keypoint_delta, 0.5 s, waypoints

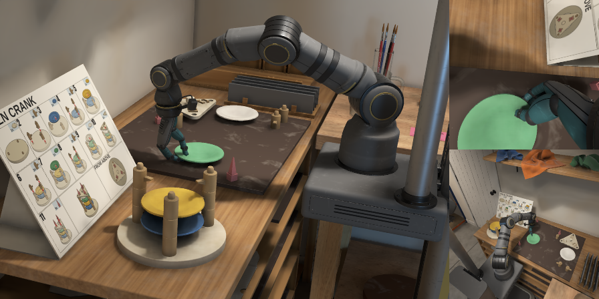R -62 696 1621, 59 74 31, -66 67 -34, 1, tips 13 35 104, 18 51 104, 4 47 105. Base. Camera 1589, 2 39 92, 100 -6 0

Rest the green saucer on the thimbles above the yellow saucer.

R488491494519473509528470514t502514494i499495498m500493497 B500500500
